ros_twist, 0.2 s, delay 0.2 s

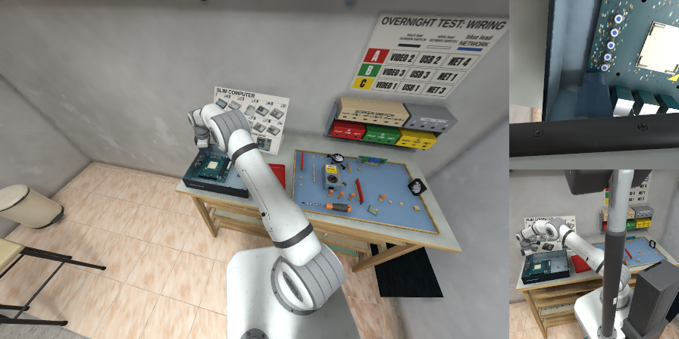R 693 313 882, 0 0 -100, -100 2 0, 0. Base. Camera 0 141 1536, 64 -8 -76, -12 -99 0

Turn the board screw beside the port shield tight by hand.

twist: {linear: {x: 0.000, y: 0.000, z: 0.000}, angular: {x: 0.00, y: 0.00, z: 0.00}}
gripper: {position: 0.000}
cmd_vel: {linear: {x: 0.000, y: 0.000}, angular: {z: 0.00}}
